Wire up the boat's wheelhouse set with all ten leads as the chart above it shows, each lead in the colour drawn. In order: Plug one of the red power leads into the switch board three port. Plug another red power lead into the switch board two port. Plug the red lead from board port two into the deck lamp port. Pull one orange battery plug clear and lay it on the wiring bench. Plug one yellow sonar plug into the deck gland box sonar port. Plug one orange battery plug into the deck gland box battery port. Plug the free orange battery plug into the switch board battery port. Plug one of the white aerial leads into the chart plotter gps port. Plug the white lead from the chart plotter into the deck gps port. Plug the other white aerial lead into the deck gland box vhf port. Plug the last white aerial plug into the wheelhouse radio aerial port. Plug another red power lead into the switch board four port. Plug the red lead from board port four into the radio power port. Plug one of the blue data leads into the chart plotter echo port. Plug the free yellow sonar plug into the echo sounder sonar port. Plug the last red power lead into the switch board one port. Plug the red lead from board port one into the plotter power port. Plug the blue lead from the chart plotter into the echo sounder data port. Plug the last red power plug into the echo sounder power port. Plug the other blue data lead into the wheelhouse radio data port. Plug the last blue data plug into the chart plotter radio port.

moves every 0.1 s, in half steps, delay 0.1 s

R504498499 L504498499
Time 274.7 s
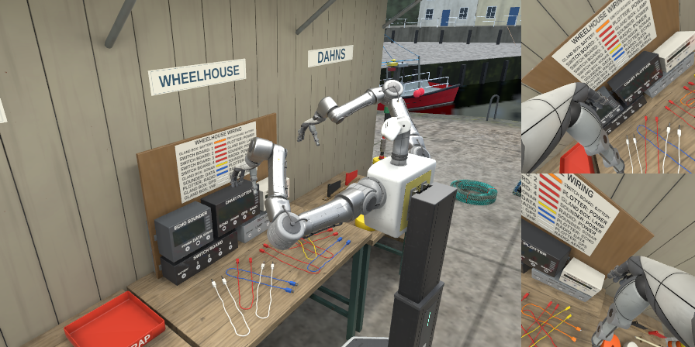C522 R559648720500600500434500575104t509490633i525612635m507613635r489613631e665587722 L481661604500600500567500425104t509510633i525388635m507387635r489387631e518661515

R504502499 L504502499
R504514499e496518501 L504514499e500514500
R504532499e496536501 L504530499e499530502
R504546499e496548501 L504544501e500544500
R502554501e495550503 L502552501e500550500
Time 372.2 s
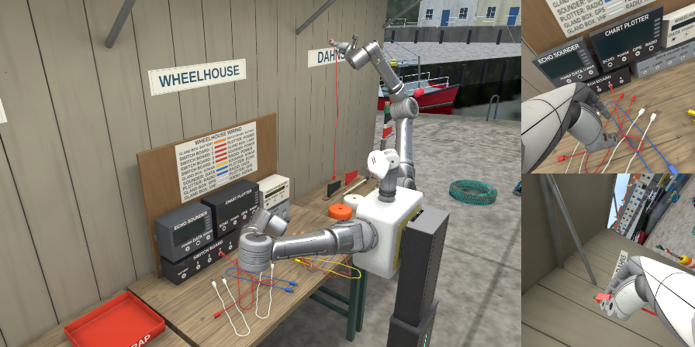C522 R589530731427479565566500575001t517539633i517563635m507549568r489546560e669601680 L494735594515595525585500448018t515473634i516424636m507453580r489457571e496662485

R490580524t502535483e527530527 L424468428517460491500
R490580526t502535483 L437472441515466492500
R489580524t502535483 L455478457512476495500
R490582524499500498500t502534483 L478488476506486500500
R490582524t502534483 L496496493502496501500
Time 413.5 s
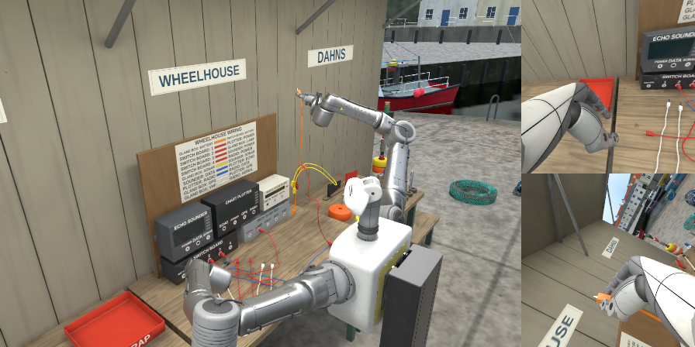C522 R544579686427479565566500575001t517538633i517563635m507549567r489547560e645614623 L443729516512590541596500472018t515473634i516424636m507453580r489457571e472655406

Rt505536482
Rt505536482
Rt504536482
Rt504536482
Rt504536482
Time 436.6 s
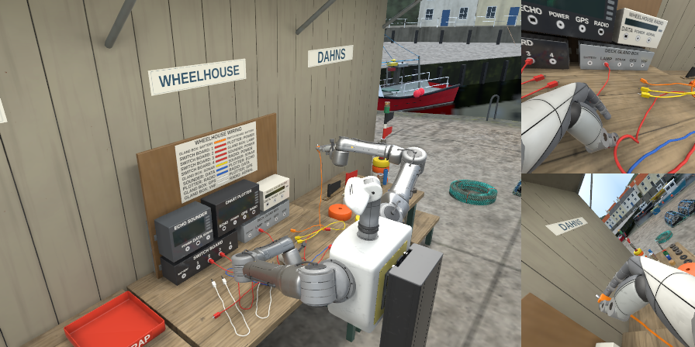C522 R577661730431517570571501570002t516537634i518563635m507549567r489546560e667647632 L535782645547573549573500431017t515473634i516426635m507453579r489457571e479714540

L477446472
L475440465500500500500
L469436457499498502500
L461430444497494503500
L454426432495492503500
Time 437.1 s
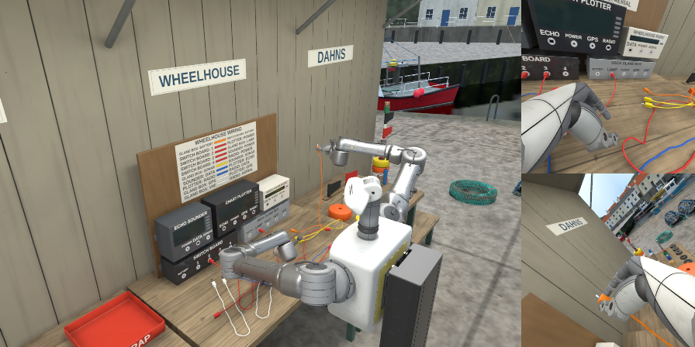C522 R577661730431517570571501570002t516537634i518563635m507549567r489546560e667647632 L528769637545574550574501432016t515472634i516426635m507453580r489457571e470706534

L450426424495492503500
L447424421494492505500
L447424421494490505500e454428446
R501496496 L449426420494490505500
L448434417493490504500
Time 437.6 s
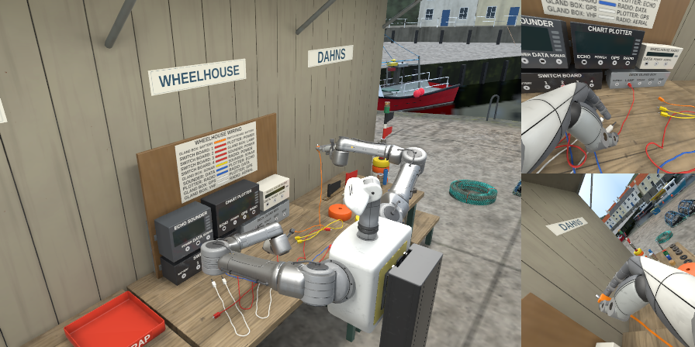C522 R577661730431517570571501570002t516537634i518563635m507549567r489546560e667647632 L513748616537578551580501440016t515472634i516426635m507453580r489457571e453686517

L443444413493490504500
R500498487 L438462408493492502500
R500498481 L434476402495492503500
R499498475 L432484400494490505500e475464404
R501500469 L434486400493490504500e482460402
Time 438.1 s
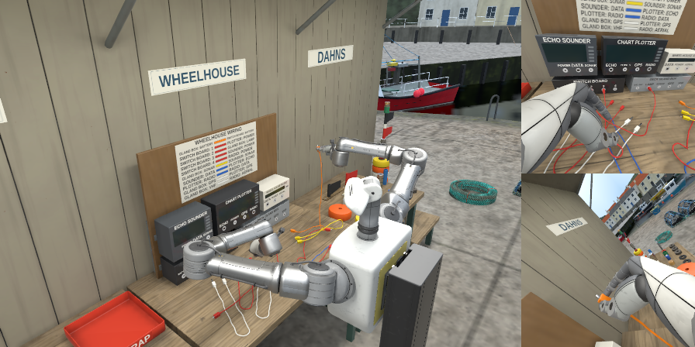C522 R577661727431517570571500570002t516537634i518563635m507549567r489546560e668648632 L496738592530581550585501447016t515472634i516426635m507453580r489457571e444675494

R501502469 L434486402493490504500
R501502469 L434486402493490502500
R499500468 L432486400493490502500
R500500466 L430486399493490502500
R500502466 L432486400493490502500e519462378
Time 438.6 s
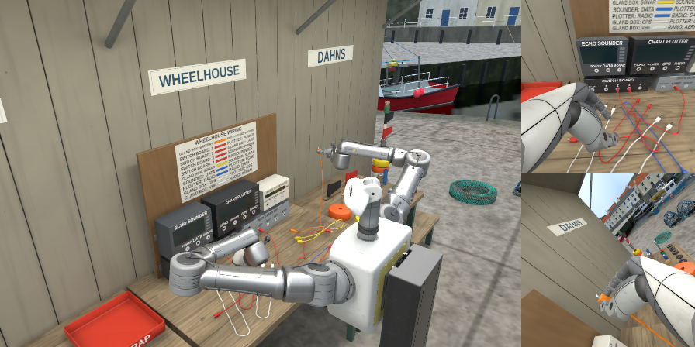C522 R577662721431517570571501570002t516537634i518563635m507549567r489546560e670650630 L480735569524584548589500455016t515472634i516426635m507453580r489457571e442668469

R501502469 L434486402493490504500e526460380
R502502471 L434486402493490504500e536466381
R501502469 L434486402493490502500e546472382
R499502468 L434486402493490502500e554474385
R501502469 L434486402493490502500e559478388
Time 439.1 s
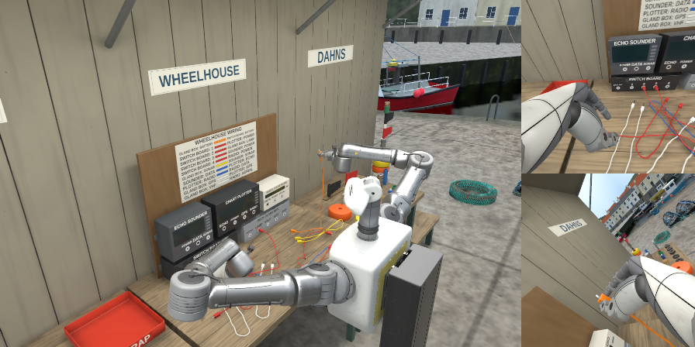C522 R577664712431517570571500570002t516537634i518563635m507549567r489546560e673651629 L460731541517588544593500464016t515472634i516426635m507453580r489457571e454657430

R501502469 L432486402493490502500e565484398
R501500469 L436486403493490502500e567484410
R499502475 L444486416495492503500
R500502479 L455488434495494503500
R502500488 L472494460
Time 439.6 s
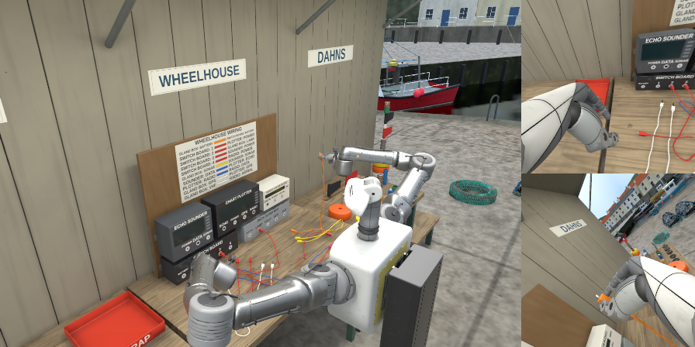C522 R577665705431517570571500570002t516537634i518563635m507549567r489546560e675652628 L444728518512590541596500471016t515472634i516426635m507453580r489457571e470654408

hold
hold
hold
hold
hold
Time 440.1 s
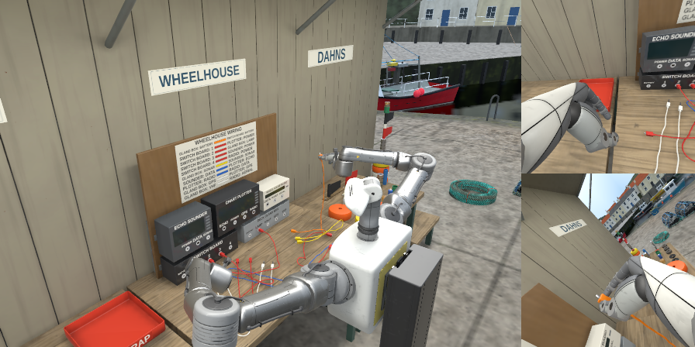C522 R577665705431517570571500570002t516537634i518563635m507549567r489546560e675653628 L443728516512591540596500471016t515472634i516426635m507453580r489457571e472654407

hold
R502498499 L503500497
hold
hold
hold
B502498500
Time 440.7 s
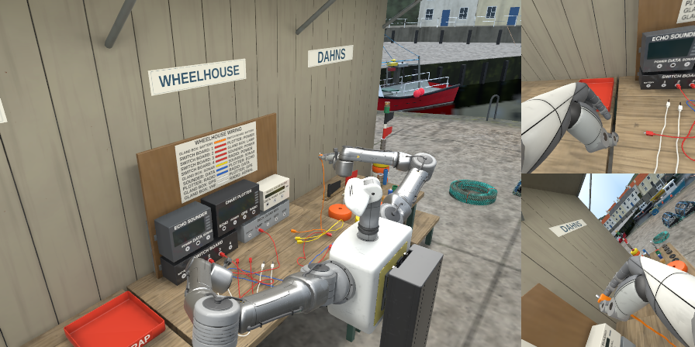C522 R577665705431517570571500570002t516537634i518563635m507549567r489546560e675653628 L443728516512591540596500472016t515472634i516426635m507453580r489457571e472654407

B511491500
B524481500
B536472500
B541468500
B540468500
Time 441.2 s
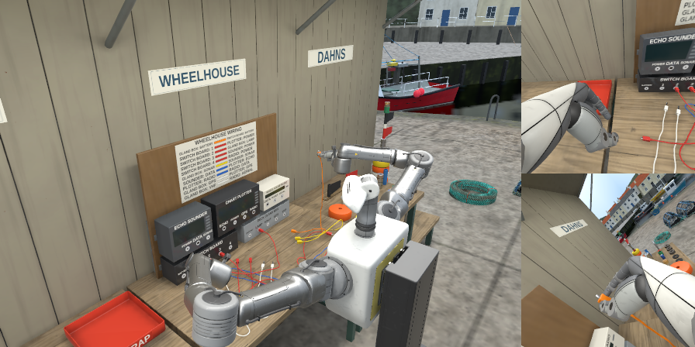C522 R575664718431517570571500570002t516537634i518563635m507549567r489546560e672652644 L441728529512591541596500472016t515472634i516426635m507453580r489457571e468654424

B533474500
B521483500
hold
hold
L501498490
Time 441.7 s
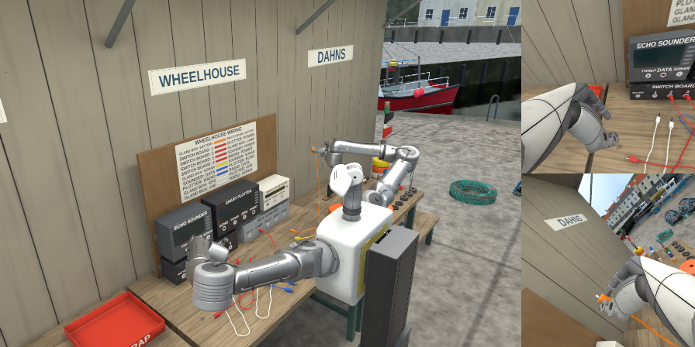C522 R572666735431518570571501570002t516537634i518563635m507549567r489546560e670653656 L438728546512591540596500472016t515472634i516426635m507453580r489457571e467653435

hold
hold
hold
hold
hold
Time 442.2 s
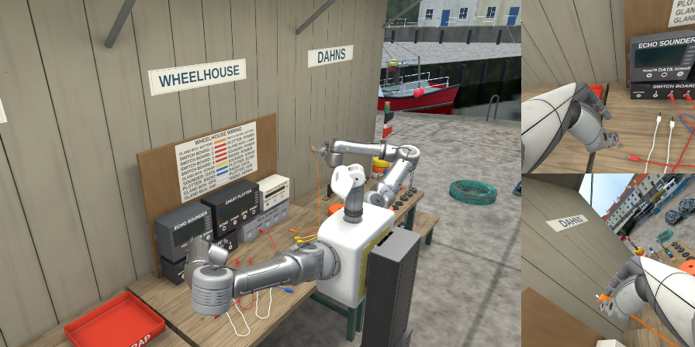C522 R572666735431518570571500570002t516537634i518563635m507549567r489546560e670653656 L438729546512591540596500471016t515472634i516426635m507453580r489457571e466654436

hold
hold
hold
hold
hold
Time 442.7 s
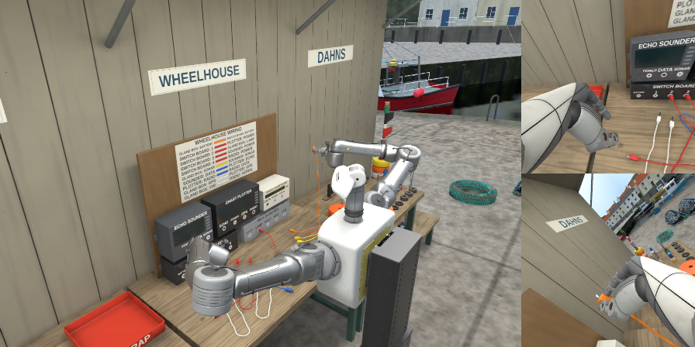C522 R572665734431517570571500570002t516537634i518563635m507549567r489546560e670653656 L438728545512591540596500472016t515472634i516426635m507453580r489457571e466654435

hold
Rt504517494i502483493
R506504494t504517494
R512522489497500497500t505517494
R518542482495500494500t505517494
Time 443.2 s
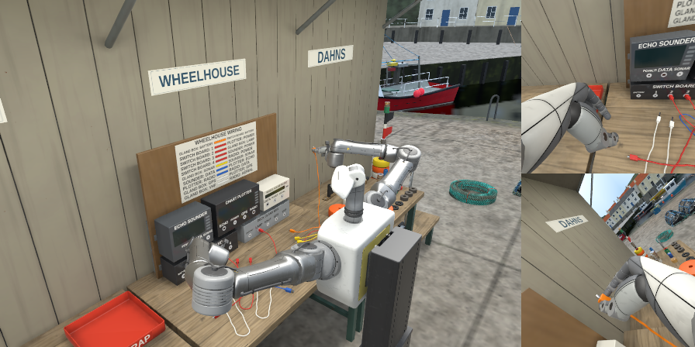C522 R573666733431518570571500570003t516537634i517563635m507549567r489546560e671653656 L438728545512591540596500472016t515472634i516426635m507453580r489457571e466654435

R524556476494498494500t505517494
R529562473494498494500
R528564475494498494500
R527568487492500491500
R522572509490500491500
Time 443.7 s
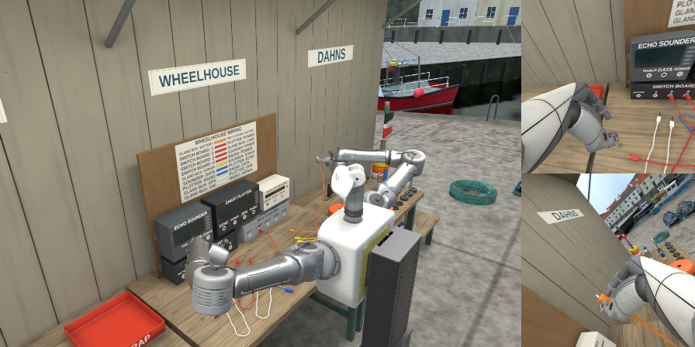C522 R579682728431525568570500571003t516537634i517563635m507549567r489546560e676658652 L438728545512591540596500472016t515472634i516426635m507453580r489457571e466654435

R520572529488498490500t505519493i503482492
R519572541489498488500t505519493
R520574544489498488500t505523491i504478490
R518572545489498488500t506527489i505474488
R518572545489498488500t506531486i506471486
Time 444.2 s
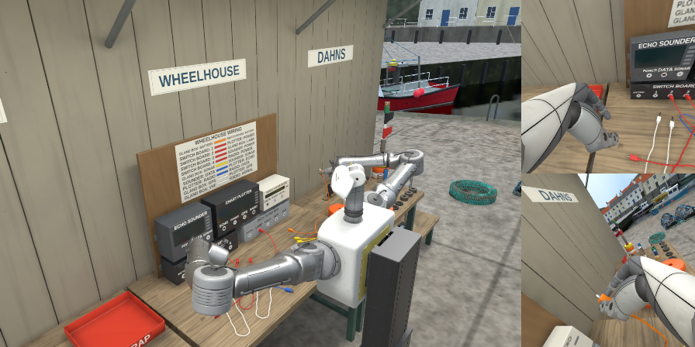C522 R584703737433538564569500572002t516537634i517563634m507549567r489546560e673656655 L438728545512591540596500472016t515472634i516426635m507453580r489457571e466654435

R515572546489500488500t507534484i507468483
R509572547489500488500t507538481i508465480
R496572547489498488500t507537481
R488572546488498486500t507537481
R483570547488500486500t507537481i508464480e429504547
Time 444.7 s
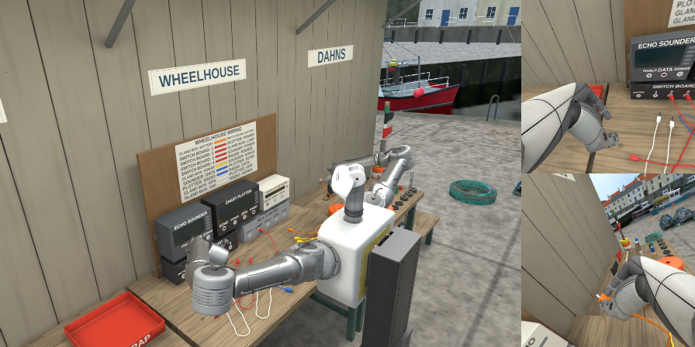C522 R585723749437551558568500573001t517538633i517563634m507549567r489546560e659653664 L438728545512591540596500472016t515472634i516426635m507453580r489457571e466654435

R483570547488500486500e425510546
R483572547488498486500e424514544
R482568547488498486500e418518542
R482570545488500486500e417524539
R480570538489500488500e418530536
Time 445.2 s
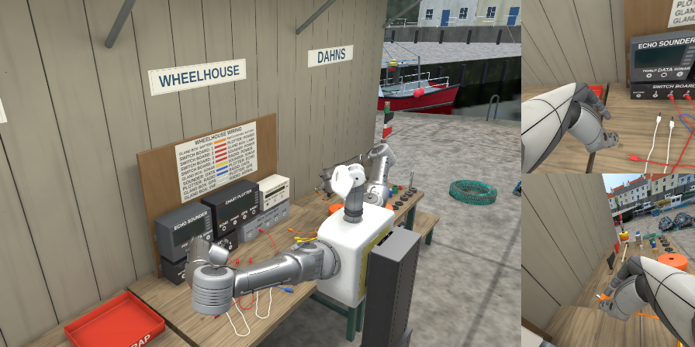C522 R581743762444565551567500574001t517539633i517563634m507549567r489546560e640657675 L438728545512591540596500472016t515472634i516426635m507453580r489457571e467654435

R478570525492500491500e424532529
R477570514494498492500t507536481
R475568507496500493500t507536481
R474568503495500494500t506536482
R472570502497500497500
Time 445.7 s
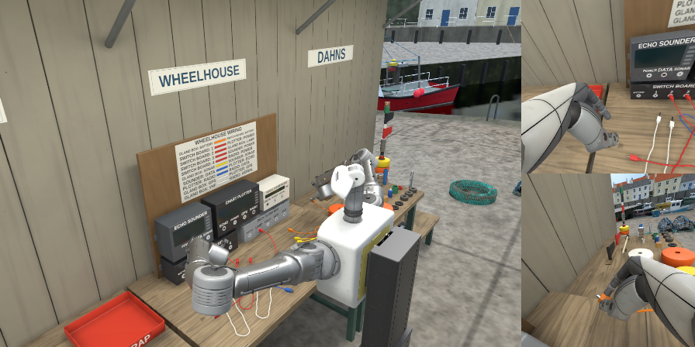C522 R574763768449573546566500575001t517539633i517563635m507549567r489546560e623667682 L438728545512591540596500472016t515472634i516426635m507453580r489457571e467654435

R474570503497500495500t506536482
R474570503495500494500t506536481
R479564502497500495500t506536481e440550505
R485554500499500498500t506536482e451544502
R492540500499500498500t506536482e468538501
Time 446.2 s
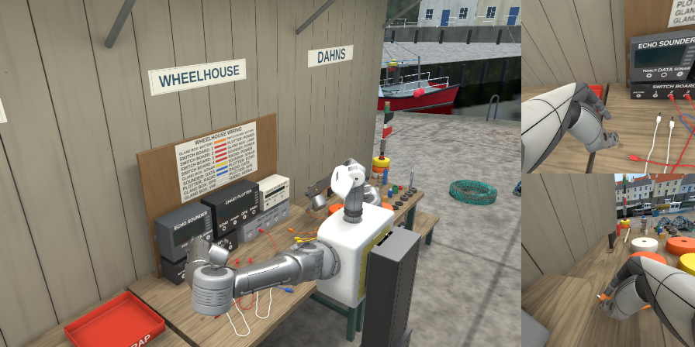C522 R568782769451576543566500575001t517539633i517563635m507549567r489546560e609680684 L438728545512591540596500472016t515472634i516426635m507453580r489457571e467654435

R498526499t506534484i508465481
R501516496500500500500t505527489i506472487m500500499r500501499
Rt504519493i504479491
R503508497t504522491i504478490
Rt505526489i505474488
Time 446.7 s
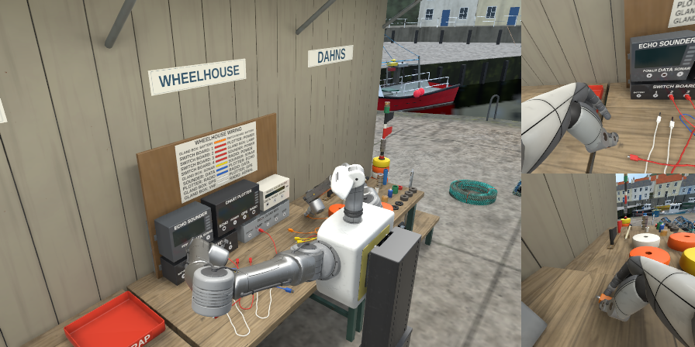C522 R567786769452576543566500575002t517538634i518563635m507549566r489547559e607684684 L438728544512591541596500472016t515472634i516426635m507453580r489457571e467654435

Rt505530487i505470485m500500501r500499501
Rt505531486i505468484
Rt503516494i503483493
Rt500499500i501500500m500500499r500501499
Ri500501500m500500499
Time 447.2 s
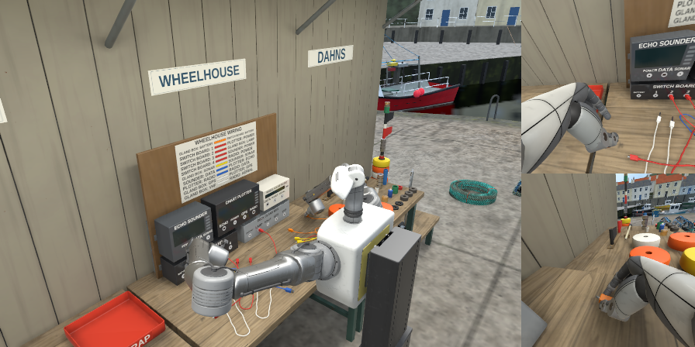C522 R567787769452577543566500575002t516538633i518563635m507549567r489546560e607684684 L438728545512591540596500472016t515472634i516426635m507453580r489457571e467654435

hold
Rt500500499i499501500
Rt500499500i500501500m500500501r500500501
Rt499495500i499505500r500499501
Rt498491500i499509500m500497504r500497506
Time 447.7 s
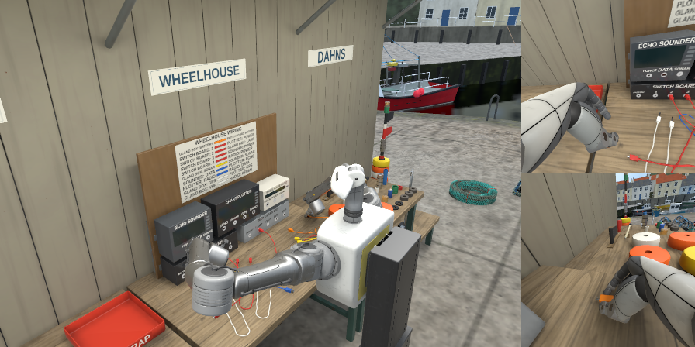C522 R567787769452577543566500575006t516535633i518566635m507549567r489547559e607684684 L438728545512591540596500472016t515472634i516426635m507453580r489457571e467654435

Rt499493500m500499506r500497507
Ri499504500m500499506r500498508
Rm500500507r500499506
Rt500500501m500500507r500499504
Rm500500503r500500503
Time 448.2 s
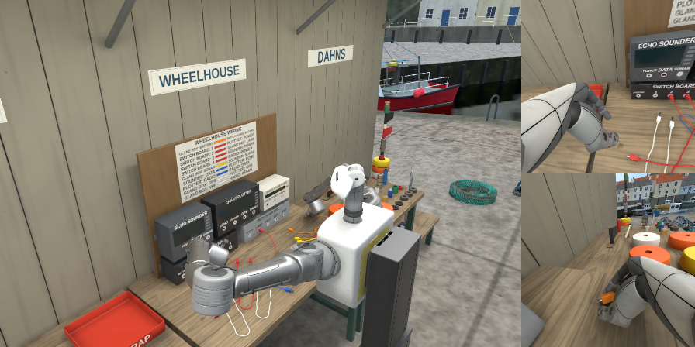C522 R567787769452577543566500575017t515527634i516574635m507547575r489544569e607684684 L438728545512591540596500472016t515472634i516426635m507453580r489457571e467654435

Rm500500502
R501492498m499500502r500500501
R501482498
R503470497
R504458495
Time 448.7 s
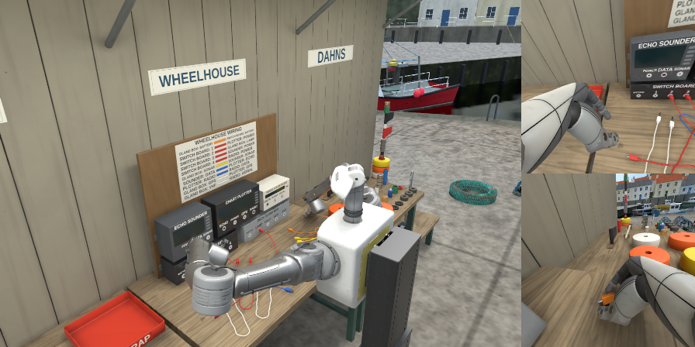C522 R567785769452577543566500575016t515528634i516574635m506547579r489544571e609682684 L438728545512591540596500472016t515472634i516426635m507453580r489457571e467654435

R506448487
R511440478
R515442473
R515450473
R510466480e521470494
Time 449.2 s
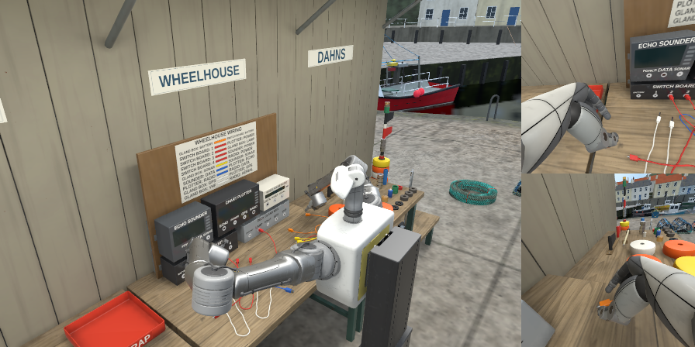C522 R569773765452577543566500575016t515528634i517574635m506547579r489543571e616672683 L438728545512591540596500471016t515472634i516426635m507453580r489457571e467654435

R505484491e501486498
R501496498
hold
hold
hold
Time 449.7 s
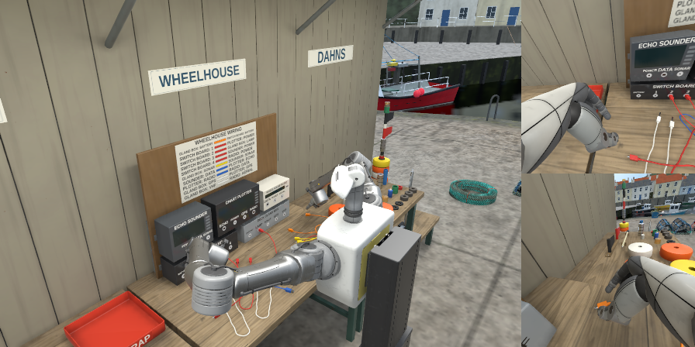C522 R570769763452577543566500575016t515528634i517574635m506547579r489543571e619668682 L438728545512591540596500472016t515472634i516426635m507453580r489457571e467654435

hold
R500498500
R500498500
hold
hold
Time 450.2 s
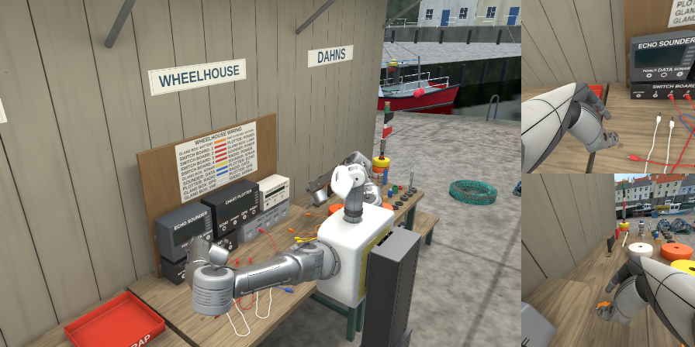C522 R570769763452577543566500575016t515528634i517574635m506547579r489543571e619668682 L438728545512591540596500472016t515472634i516426635m507453580r489457571e467654435

hold
R509488492
R515478486
R517472484
R517474484
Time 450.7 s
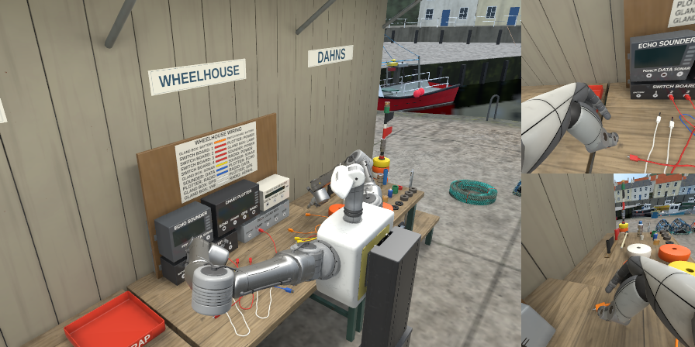C522 R572765761452577543566500575016t515528634i517574635m506547579r489543571e623665681 L438728545512591540596500471016t515472634i516426635m507453580r489457571e467654435

R511484491e520496496
hold
hold
hold
hold
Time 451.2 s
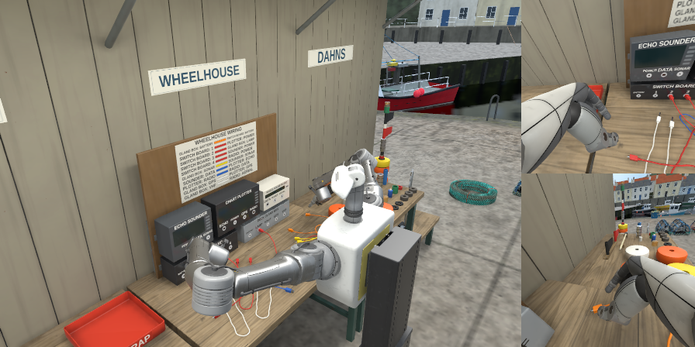C522 R573764761452577543566500575016t515528634i517574635m506547579r489543571e626664681 L438728545512591540596500472016t515472634i516426635m507453580r489457571e467654435

R501496496
B500498500
B499493500
B497485500
B496476500
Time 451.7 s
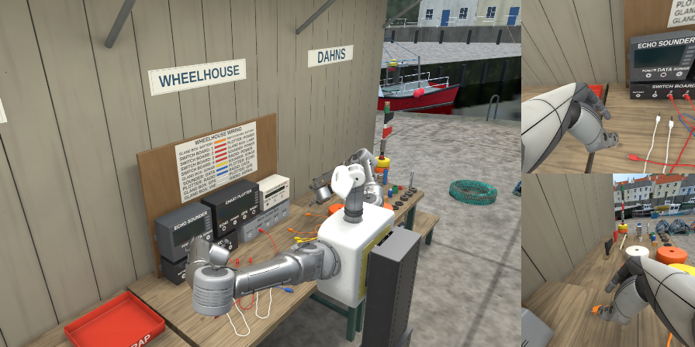C522 R575763762452577543566499575016t515528634i517574635m506547579r489543571e628664682 L439729546512591541596500471016t515472634i516426635m507453580r489457571e469654437

B494468499
B493461499
R506502502 B492454499
B491447500
B489442499
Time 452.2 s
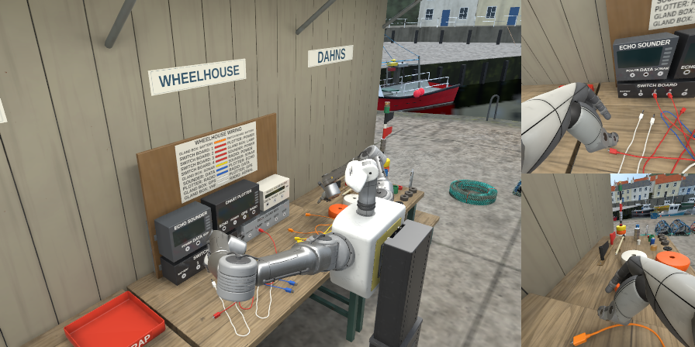C522 R593763776452577543566500575016t515528634i517574635m506547579r489543571e646664696 L457728561512591541596500471016t515472634i516426635m507453580r489457571e486654451

B489438499
B488434499
B488431499
B487429499
B487427499
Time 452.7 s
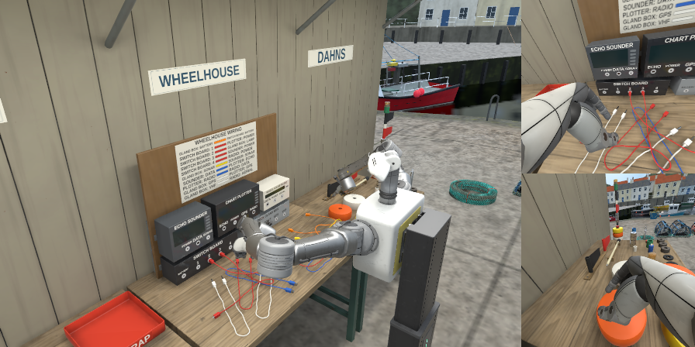C522 R622763798452577543567500575016t515528634i517574635m506547579r489543571e674664718 L485728583512591540596500471016t515472634i516426635m507453580r489457571e514654474

B487428499
B487429499
B488432499
B488434499
B489438499
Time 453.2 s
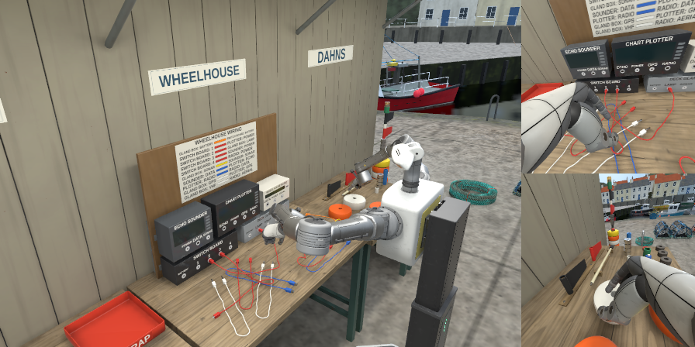C522 R653764822452577543567500574016t515528634i517574635m506547579r489543571e704664741 L515728608512591540596500471016t515472634i516426635m507453580r489457571e543654498

B490443499
B491448499
B492454499
B493462499
B494470499
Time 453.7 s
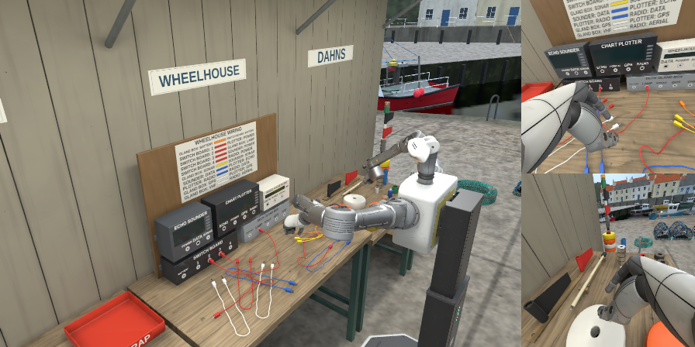C522 R675764839452577543567500574016t515528634i517574635m506547579r489543571e726664758 L537728625512591540595500470016t515472634i516426635m507453580r489457571e563654514

B496477500
B497485500
hold
hold
hold
